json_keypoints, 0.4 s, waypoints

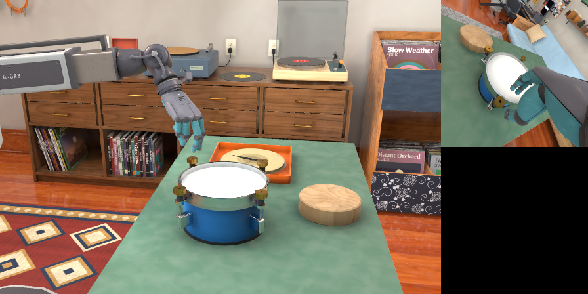R 656 -229 181, -1 0 -100, 45 -89 -1, 40, tips 15 20 122, 24 75 123, 6 75 123, -9 32 79, -18 32 70. Base. Camera 449 -1343 592, 24 91 -35, 97 -25 0
{"arm": {"points": [657.1, -229.6, 301.3, 642.2, -202.3, 181.6, 669.1, -255.8, 181.0], "thumb": [15.1, 20.2, 122.0], "index": [23.6, 75.2, 122.8], "middle": [6.0, 75.0, 123.2], "ring": [-8.6, 31.7, 78.7], "little": [-17.6, 32.3, 69.8]}, "base": [0.0, 0.0, 0.000]}

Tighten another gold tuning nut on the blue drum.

{"arm": {"points": [661.3, -226.8, 301.0, 637.6, -206.9, 181.3, 683.3, -246.0, 180.8], "thumb": [15.0, 20.4, 122.0], "index": [24.2, 75.0, 122.7], "middle": [5.9, 74.6, 123.1], "ring": [-8.8, 31.4, 77.3], "little": [-17.5, 32.5, 70.4]}}
